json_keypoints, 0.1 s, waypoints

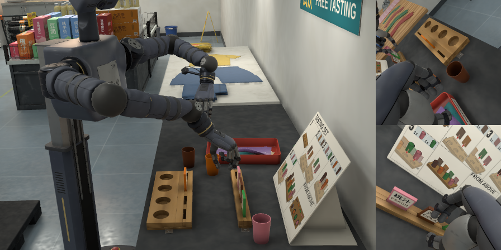R 579 -66 141, 0 0 -100, 96 29 0, 24, tips 15 27 124, 23 66 126, 7 66 126, -10 40 66, -22 39 60. L 362 274 178, 0 0 -100, -14 99 0, 34, tips 15 -22 124, 21 -71 125, 4 -71 125, -12 -72 122, -28 -73 109. Base. Camera 1020 -1343 785, -38 86 -35, 92 39 -4
{"right": {"points": [579.7, -66.3, 260.9, 558.5, -72.6, 141.0, 600.3, -60.1, 140.9], "thumb": [15.4, 27.3, 124.0], "index": [23.5, 66.1, 125.9], "middle": [6.9, 65.9, 125.5], "ring": [-9.8, 40.5, 66.0], "little": [-21.7, 38.9, 59.9]}, "left": {"points": [362.2, 273.5, 298.4, 357.9, 300.1, 178.5, 365.3, 247.1, 178.4], "thumb": [15.0, -22.3, 124.3], "index": [20.6, -70.8, 125.3], "middle": [4.1, -71.0, 125.2], "ring": [-12.2, -71.5, 121.9], "little": [-27.9, -73.5, 109.3]}, "base": [0.0, 0.0, 0.000]}

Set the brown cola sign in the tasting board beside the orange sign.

{"right": {"points": [609.3, -64.5, 259.8, 586.6, -72.0, 140.2, 628.7, -59.7, 139.5], "index": [23.4, 65.9, 125.9], "middle": [6.9, 65.5, 125.6], "little": [-21.5, 38.9, 60.1]}, "left": {"points": [361.3, 275.3, 298.0, 357.2, 301.7, 177.9, 365.1, 247.7, 178.1], "thumb": [14.9, -22.5, 124.3], "index": [20.7, -70.8, 125.3], "ring": [-12.1, -71.0, 121.8], "little": [-27.9, -73.6, 109.3]}, "base": [-0.6, 0.0, 0.000]}
